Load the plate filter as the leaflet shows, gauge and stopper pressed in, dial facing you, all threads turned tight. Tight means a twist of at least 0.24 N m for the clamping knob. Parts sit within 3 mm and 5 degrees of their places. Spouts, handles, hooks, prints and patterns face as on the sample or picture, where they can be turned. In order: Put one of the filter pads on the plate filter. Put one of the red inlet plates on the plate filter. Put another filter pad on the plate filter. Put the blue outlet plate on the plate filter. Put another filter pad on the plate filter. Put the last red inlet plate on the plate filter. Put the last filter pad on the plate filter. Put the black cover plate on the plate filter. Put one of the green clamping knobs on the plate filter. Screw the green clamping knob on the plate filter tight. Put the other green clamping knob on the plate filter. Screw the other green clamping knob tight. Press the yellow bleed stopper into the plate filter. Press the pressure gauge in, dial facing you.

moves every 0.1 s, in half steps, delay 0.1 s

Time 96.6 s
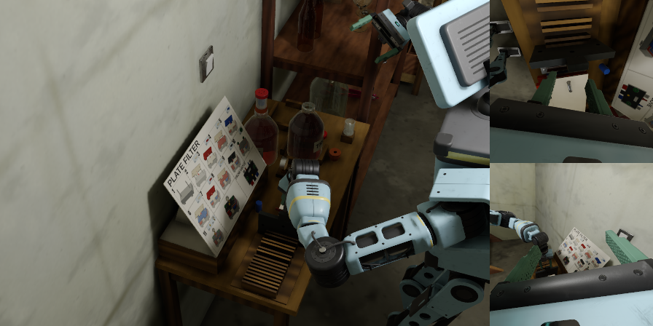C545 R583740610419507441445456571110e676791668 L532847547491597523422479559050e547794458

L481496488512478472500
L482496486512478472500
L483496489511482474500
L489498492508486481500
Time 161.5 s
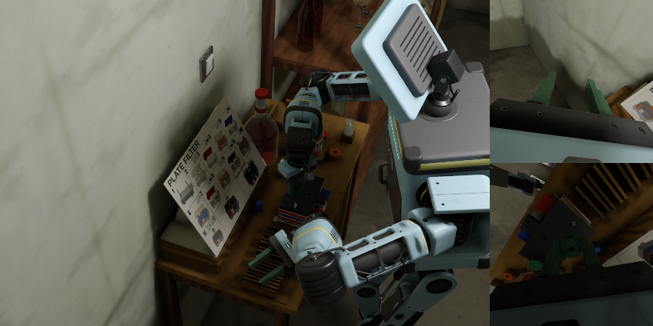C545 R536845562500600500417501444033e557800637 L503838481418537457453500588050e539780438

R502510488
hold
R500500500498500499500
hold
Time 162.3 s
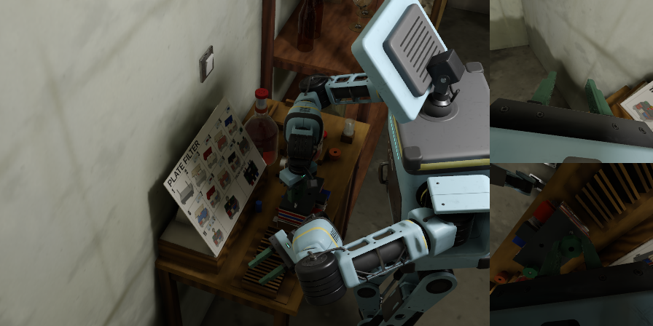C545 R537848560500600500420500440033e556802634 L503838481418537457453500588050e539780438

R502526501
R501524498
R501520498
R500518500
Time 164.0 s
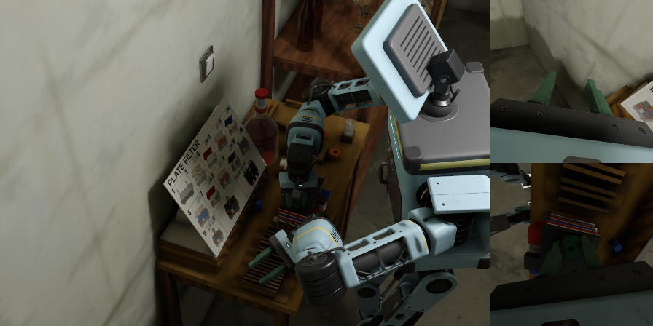C545 R537856559499600500400499502033e560810633 L503838481418537457453500588050e539780438

R502504501501604498500
R501504498500606500500
R501504498500606500500
R501504498500606500500
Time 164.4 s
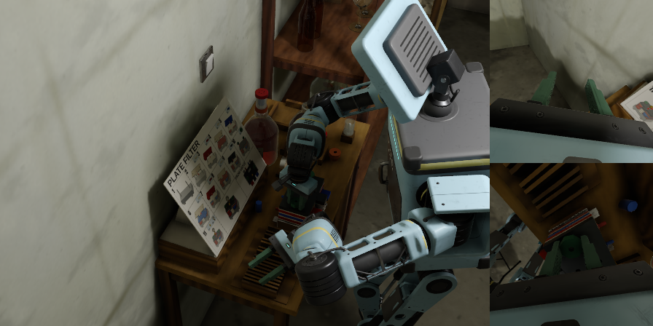C545 R537856560499600500431500572033e563816630 L503838481418537457453500588050e539780438

R500504500500602500500e511518492
R500502500500602500500e499498502
R500502500500600500500e500500500
R500502500500600500500e502500501
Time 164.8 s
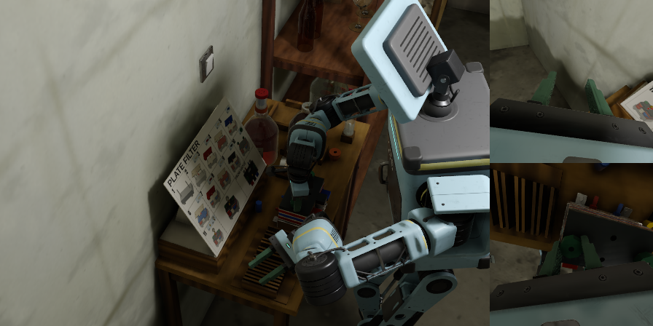C545 R537856560500600500500500600033e565820629 L503838481418537457453500588050e539780438

R500502500500600500500e502500501
R500502500500600500500e502500501
R500502500500598500500e499500502
R500502500500598500500e503504499
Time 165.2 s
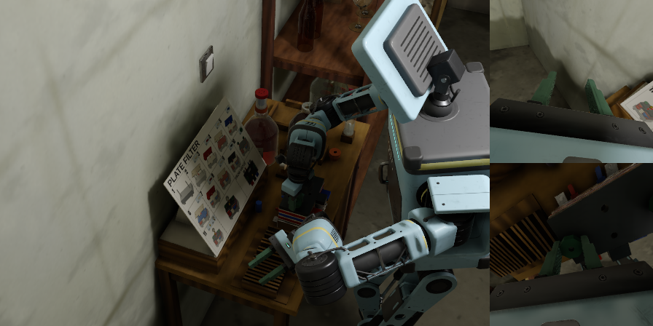C545 R537856559500600500568500573033e566820629 L503838481418537457453500588050e539780438

R502502501500590500500e500500500
R502500501500576500500e499498502
R502500501500552500500
hold
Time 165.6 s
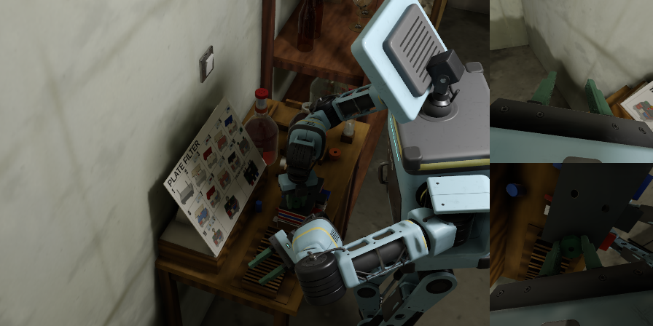C545 R537856559500600500598500520033e565820629 L503838481418537457453500588050e539780438

hold
R502500501502498501513
R502500501502492501500
R502500501500480500500
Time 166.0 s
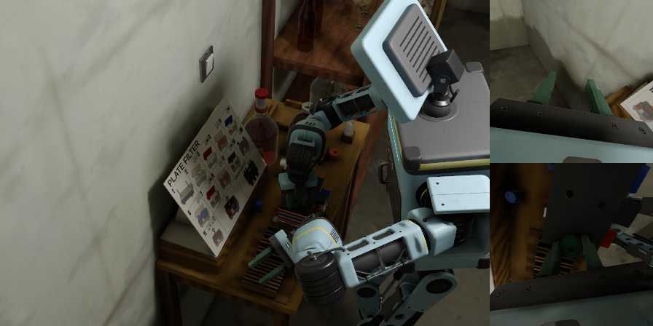C545 R537856559500600500599500515041e566820628 L503838481418537457453500588050e539780438

R500500500500444500500e477462517
R498500499500408500500
R497498501500392500500
R501500503499392497500
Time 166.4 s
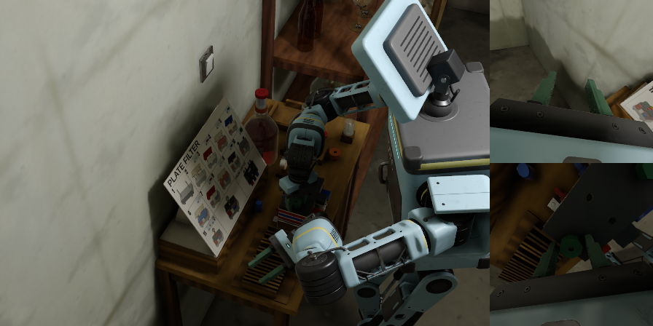C545 R537856559500600500579500561046e562814631 L503838481418537457453500588050e539780438

R500500500498390499500
R500500500500392500500
R500500500500390500500
R500500500498390499500e483466507
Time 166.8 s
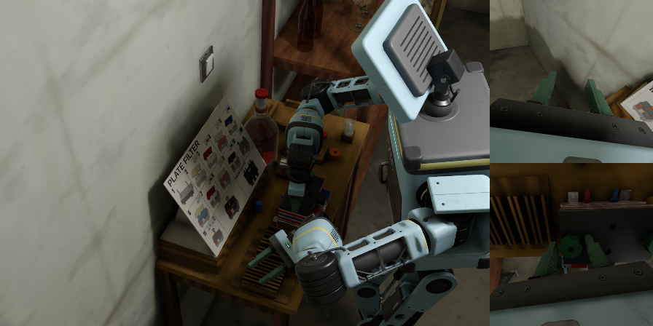C545 R537856559500600500509500600046e559808633 L503838481418537457453500588050e539780438

R500500500500390500500
R500498500500390500500
R500498500501392498500
R499500502501390498500
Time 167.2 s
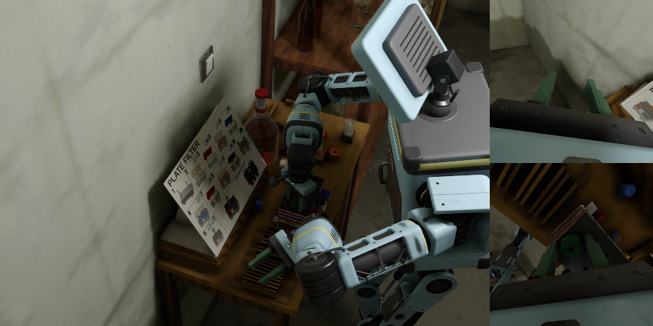C545 R537856559500600500432500574046e555801634 L503838481418537457453500588050e539780438

R500500500498390499500
R500500500498390499500
R500500500500390500500
R500500500500390500500
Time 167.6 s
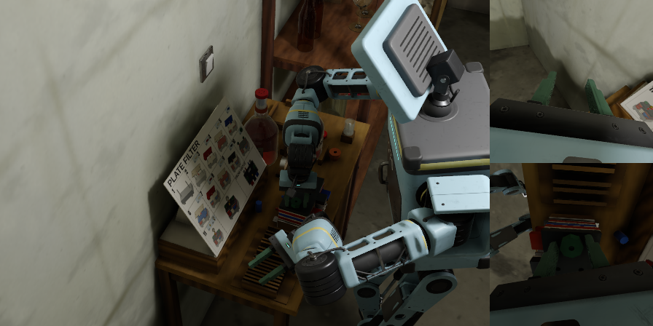C545 R537856560500600500400500500046e553796635 L503838481418537457453500588050e539780438

R500498500501390498500
R500498500501390498500
R500500500498390499500
R500500500498392499500
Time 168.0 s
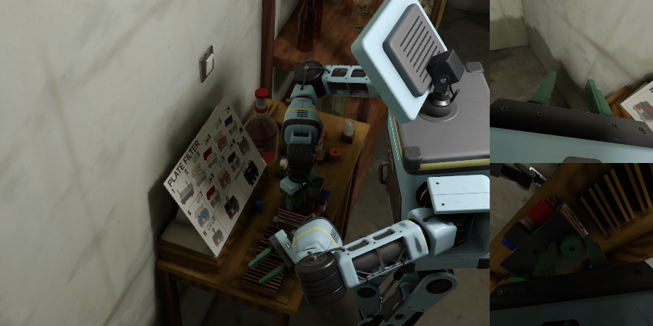C545 R537856559500600500433500426046e551791634 L503838481418537457453500588050e539780438

R500498500500392500500
R500500500500390500500e489472494
R500500500501390498500
R497500501501390498500
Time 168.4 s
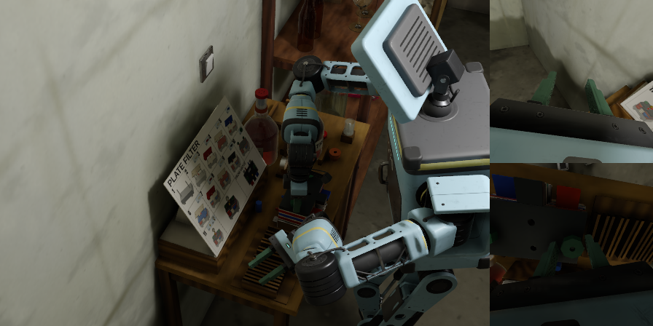C545 R537856559500600500509500400046e549785634 L503838481418537457453500588050e539780438

R499500502500390500500
R500500500498396499500
R500498500500430500500
R500500500500472500484
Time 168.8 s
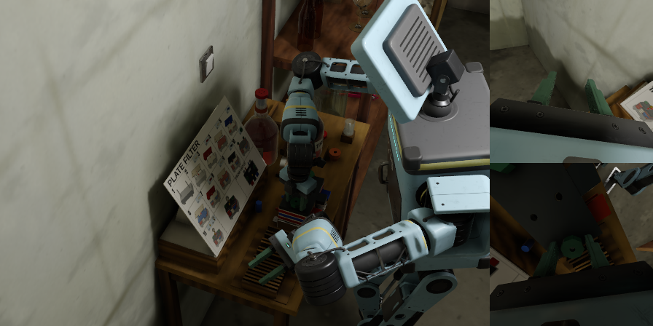C545 R537856559500600500576500435046e548781633 L503838481418537457453500588050e539780438

R500500500500518500500
R500500500500556500500
R497500501500586500500
R497500501502602501495
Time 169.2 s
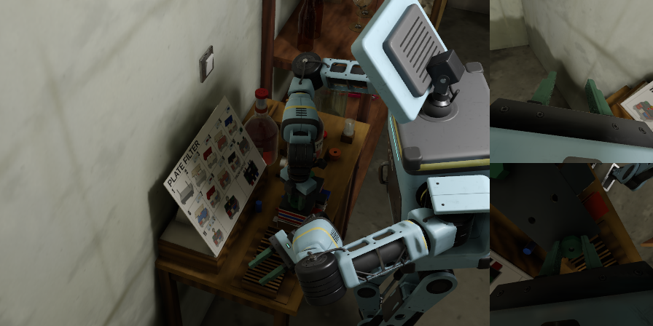C545 R537856559500600500560500420033e548782633 L503838481418537457453500588050e539780438

R497500501502608501500
R497500501500610500500e507514504
R496500503502612501500
R498500504502610501500
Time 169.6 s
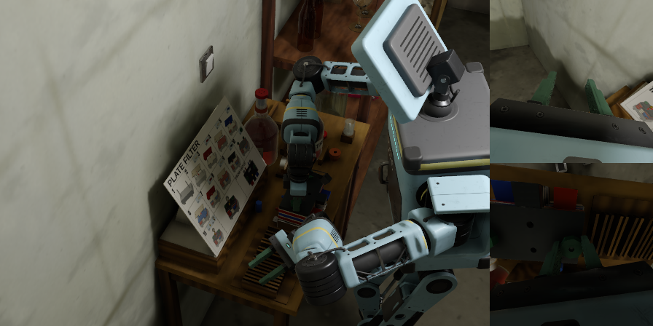C545 R537856559500600500484500401033e549786634 L503838481418537457453499588050e539780438

R498500504502610501500
R498500504502610501500
R498500504502610501500
R498500504502610501500
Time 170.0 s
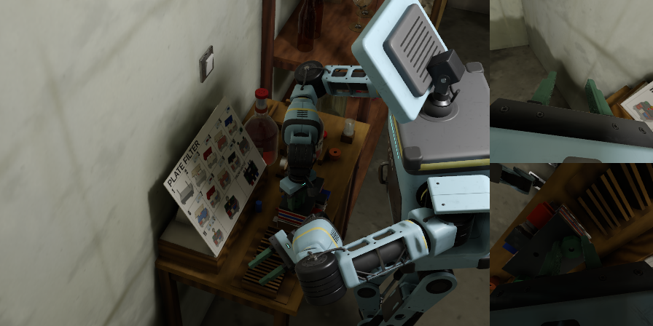C545 R537856559500600499416500445033e551791634 L503838481418537457453500588050e539780438

R500500504502610501500
R500500504502610501500e506518501
R500500504503610499500
R500500504503610499500
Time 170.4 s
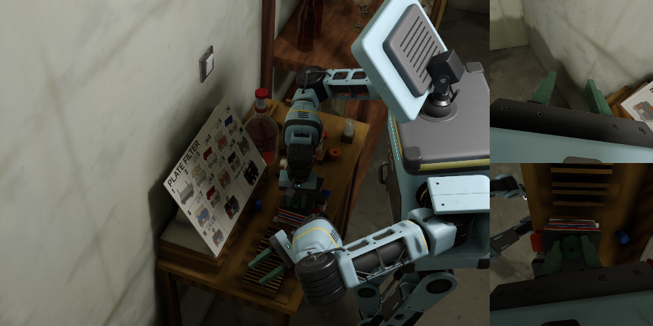C545 R537856559500600499403500524033e553796635 L503838481418537457453500588050e539780438

R500500504502610501500
R503500504502610501500
R503500504503610499500
R503500504503608499500
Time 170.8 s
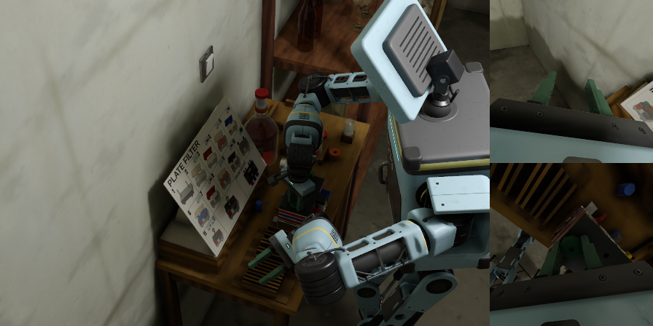C545 R536856559500600499452500588033e555801634 L503838481418537457453500588050e539780438

R504500502503608499500
R504500502501610498500e512524495
R504500502501610498500
R504500500501610498500
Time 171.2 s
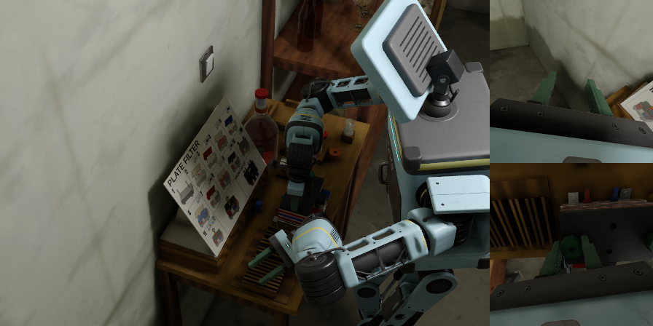C545 R536856559500600500532501595033e558807634 L503838481418537457453500588050e539780438

R503500499501610498500
R503500499501606498500
R503500499501592498500
R503500499501574498500
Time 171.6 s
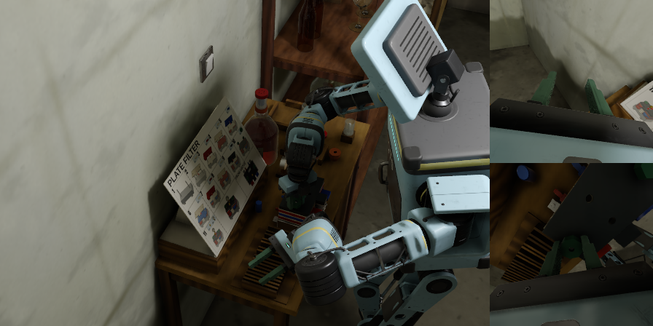C545 R537856560500600500590500543033e562814632 L503838481418537457453500588050e539780438

R501500498500542500500
hold
hold
R501500498501492498512
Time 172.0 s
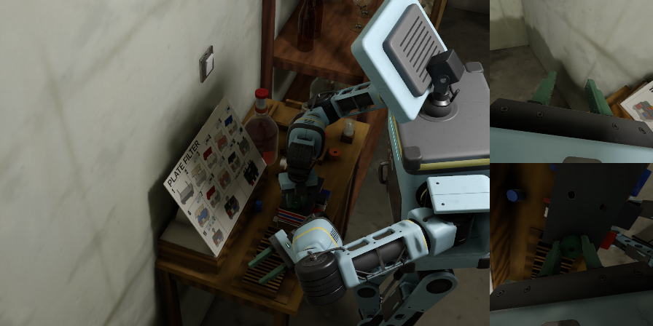C545 R537856560500600500598500518033e564817630 L503838481418537457453500588050e539780438

R501500498501480498500
R501500498500444500500
R501500498500408500500
R501500498499392497500
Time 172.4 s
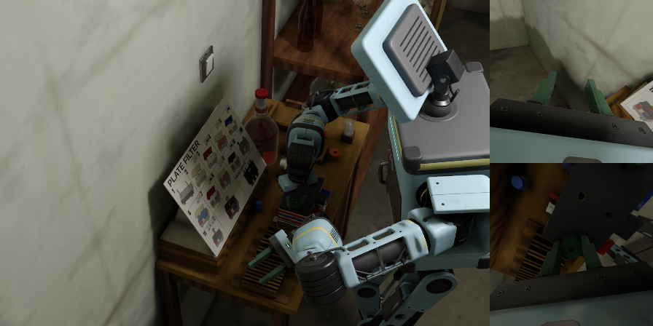C545 R537856560499600500589500545033e563815631 L503838481418537457453500588050e539780438

R503500499499388497500
R503500499500390500500
R500498500500390500500
R499500502500390500500e483464507
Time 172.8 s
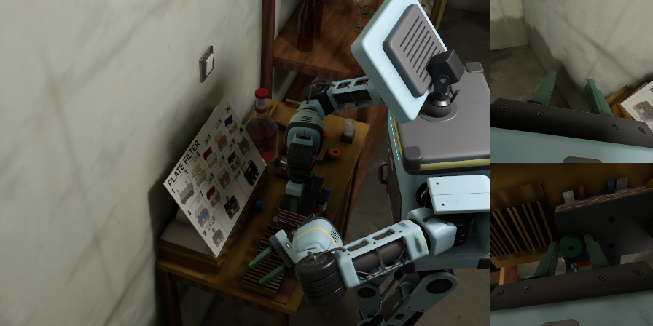C545 R537856559500600500526500597045e559809633 L503838481418537457453500588050e539780438

R497500501500390500500
R499500502500392500500
R500500500498390499500
R500498500498390499500
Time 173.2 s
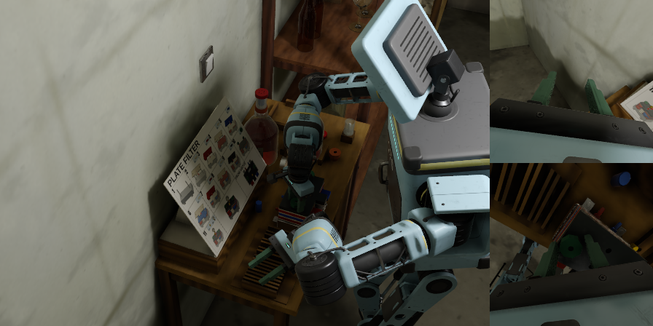C545 R537856560500600500446500584045e556802634 L503838481418537457453500588050e539780438

R500500500500390500500
R500500500500390500500
R500500500501390498500
R500500500501392498500
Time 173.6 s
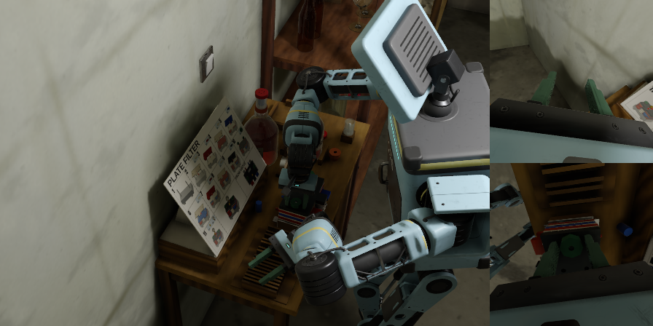C545 R537856559500600500401500517045e553796635 L503838481418537457453500588050e539780438

R498500499500390500500
R500500500498390499500
R502500501498390499500
R499498502500390500500
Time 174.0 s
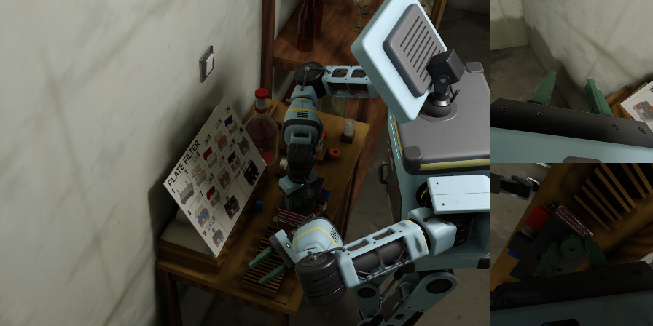C545 R537856559500600500421500439045e551792634 L503838481418537457453500588050e539780438

R500500500500390500500e488472496
R500500500501390498500
R500500500501390498500
R498498499500390500500
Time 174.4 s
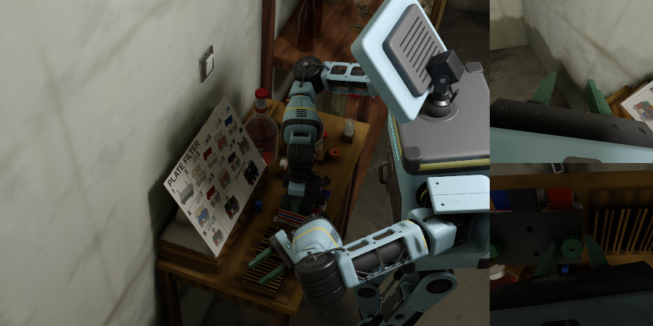C545 R537856559500600500492500400045e549786634 L503838481418537457453500588050e539780438

R500500500498390499500
R499500502500392500500
R499500502500398500500
R500500500500430500500
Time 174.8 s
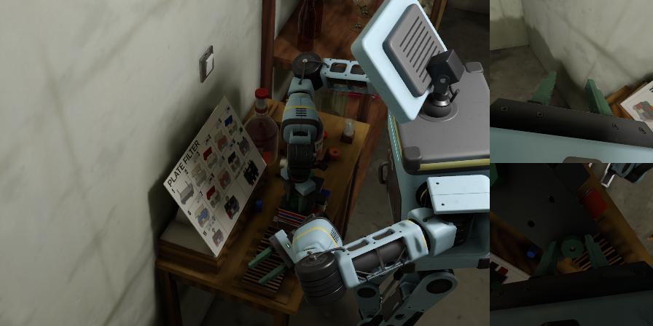C545 R537856560500600500567500426045e548782633 L503838481418537457453500588050e539780438

R500500500500472500485
R500500500500518500500
R500500500500556500500
R497500501500584500500
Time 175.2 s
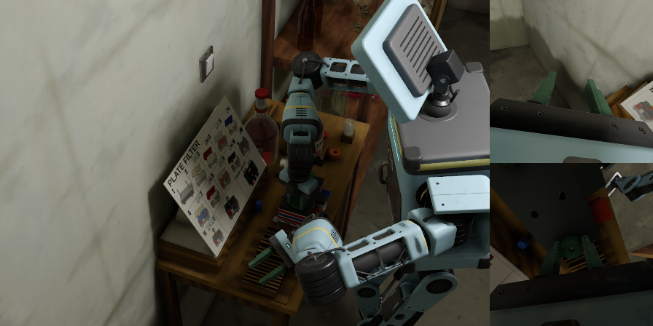C545 R537856559500600500574500433034e547781633 L503838481418537457453500588050e539780438

R497500501500602500500e505512503
R497500501502608501493
R497500501502610501504
R496500503502610501500
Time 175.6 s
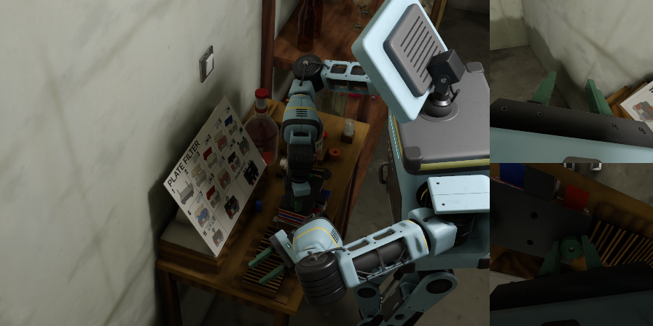C545 R537856559500600500508500400034e548784633 L503838481418537457453500588050e539780438

R496500503502610501500
R496500503502612501500
R498500504502610501500
R498500504502610501500
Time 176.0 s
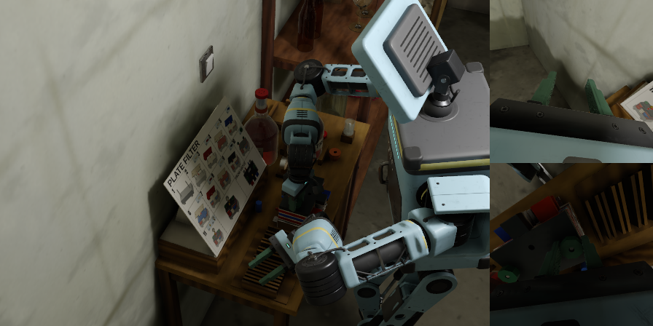C545 R537856559500600499432500427034e550789634 L503838481418537457453500588050e539780438

R497500505502610501500e506516501
R497500505502610501500
R500500504502610501500
R500500504503610499500
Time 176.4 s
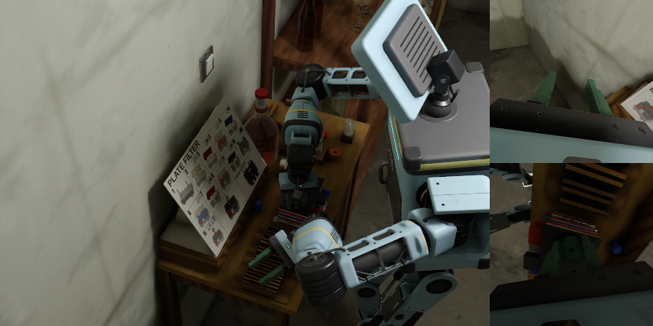C545 R537856559500600499400500500034e552794635 L503838481418537457453500588050e539780438

R500500504503610499500
R502500505503610499500
R503500504502610501500
R503500504500610500500
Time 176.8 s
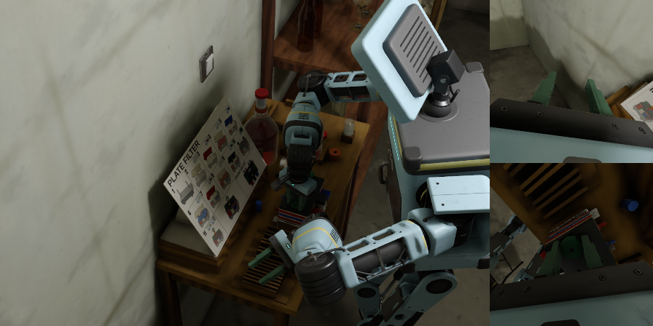C545 R536856559500600500432500573034e554800634 L503838481418537457453500588050e539780438

R503500504500610500500e510522498
R504500502501610498500
R504500502501610498500
R504500502500610500500
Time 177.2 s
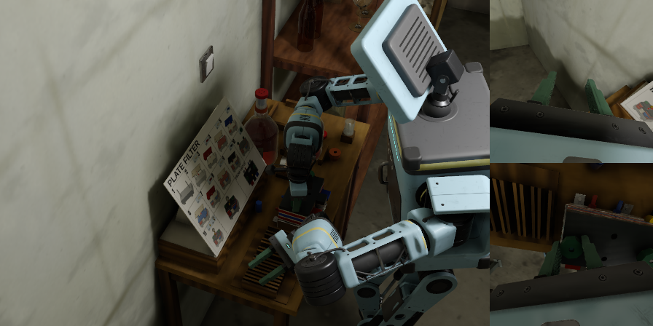C545 R536856559500600500508500600034e557805634 L503838481418537457453500588050e539780438

R504500500500610500500
R504500500500610500500
R503500499500608500500
R504500497500592500500
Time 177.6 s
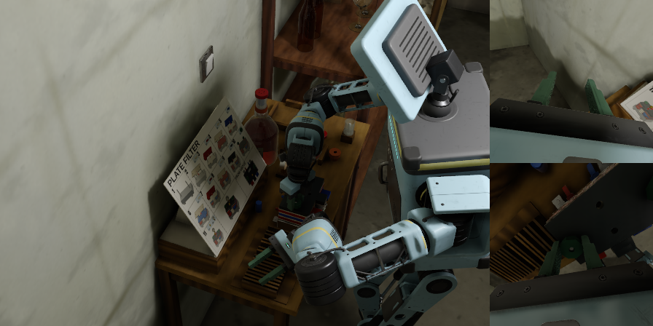C545 R536856560500600500579500562034e561812632 L503838481418537457453500588050e539780438

R504500497500574500500
R502500496500542500500
hold
hold
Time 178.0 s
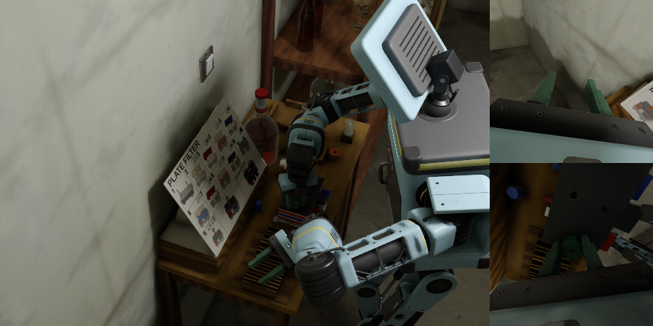C545 R537856560500600500598500522034e563816631 L503838481418537457453500588050e539780438

R502500496500494500511
R502500496500482500500
R501500498501446498500
R500500500499412497500
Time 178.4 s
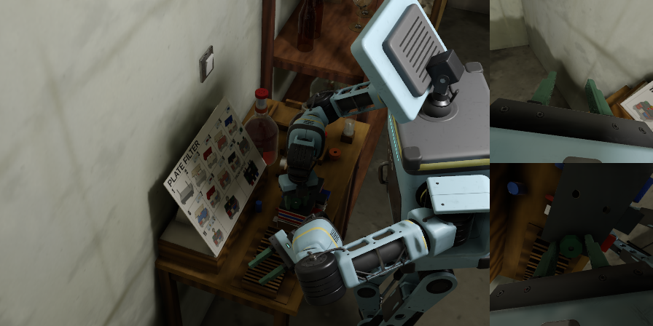C545 R537856559500600500595500533045e563816630 L503838481418537457453500588050e539780438

R499500502498396499500e482462513
R501500503500392500500
R500498500500394500500
R500500500498394499500
